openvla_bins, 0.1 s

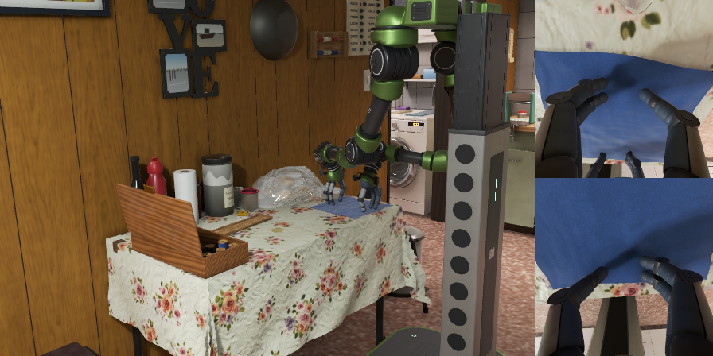R 420 120 2250, 4 97 23, 72 -18 67, 44, tips 0 -31 146, 12 30 146, -12 30 147. L 299 96 2375, 4 97 22, 72 -18 67, 44, tips 0 31 146, 12 -30 147, -12 -30 147. Base. Camera 647, -3 -97 -22

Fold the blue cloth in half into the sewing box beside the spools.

128 129 128 128 128 128 88 128 128 128 128 128 128 128 128 128 128 129 128 128 128 128 88 128 128 128 128 128 128 128 128 128 128 128 128
